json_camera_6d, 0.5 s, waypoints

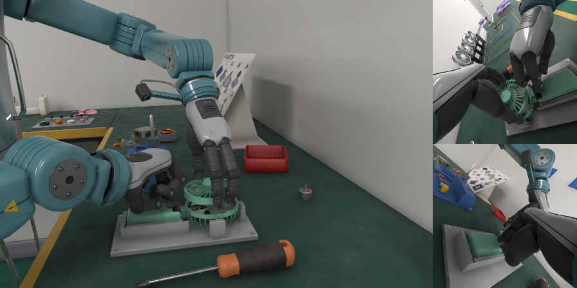R -73 93 543, 31 71 63, 47 -69 55, 0, tips 21 44 80, 18 50 125, 6 44 74. L -10 66 553, 3 96 26, -43 -22 88, 77, tips 15 -1 126, 25 -93 126, 6 -93 125. Base. Camera 278, -3 -96 -26
{"right": {"position": [-0.073, 0.093, 0.543], "rotation": [-0.828, -0.128, 0.546, 0.469, -0.690, 0.551], "gripper": 0.000, "thumb": [0.021, 0.044, 0.080], "index": [0.018, 0.050, 0.125], "middle": [0.006, 0.044, 0.074]}, "left": {"position": [-0.010, 0.066, 0.553], "rotation": [-0.903, 0.143, -0.406, -0.429, -0.223, 0.875], "gripper": 0.077, "thumb": [0.015, -0.001, 0.126], "index": [0.025, -0.093, 0.126], "middle": [0.006, -0.093, 0.125]}, "base": [0.000, 0.000, 0.000]}

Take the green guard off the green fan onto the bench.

{"right": {"position": [-0.074, 0.113, 0.546], "rotation": [-0.829, -0.126, 0.545, 0.481, -0.658, 0.579], "gripper": 0.000, "thumb": [0.021, 0.044, 0.080], "index": [0.020, 0.037, 0.120], "middle": [0.006, 0.043, 0.075]}, "left": {"position": [-0.010, 0.053, 0.601], "rotation": [-0.854, 0.159, -0.496, -0.520, -0.210, 0.828], "gripper": 0.062, "thumb": [0.018, -0.053, 0.118], "index": [0.022, -0.063, 0.124], "middle": [0.006, -0.066, 0.120]}, "base": [0.000, 0.000, 0.001]}
